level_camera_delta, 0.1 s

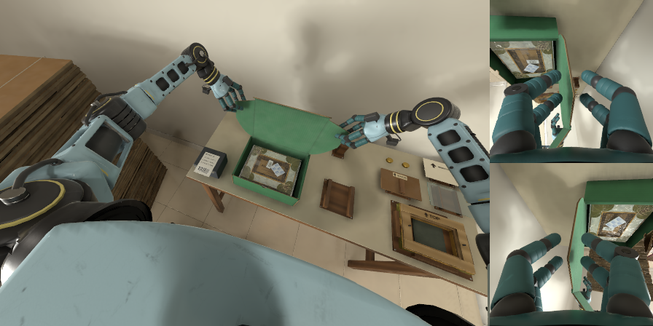R 355 457 384, -44 80 40, -48 17 -86, 25, tips 19 -21 131, 19 21 131, -19 21 131, -19 -21 131. L -26 457 539, 60 80 -2, 26 -17 95, 25, tips 19 20 131, 19 -21 131, -19 -21 131, -19 20 131. Base. Camera 728, 0 87 50, 100 0 0

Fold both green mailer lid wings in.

R500500501500500500501t500500499i500500500m500500500r500500500 L499500500500500500501t500501500i500500500m500500500r500500500 B500500500
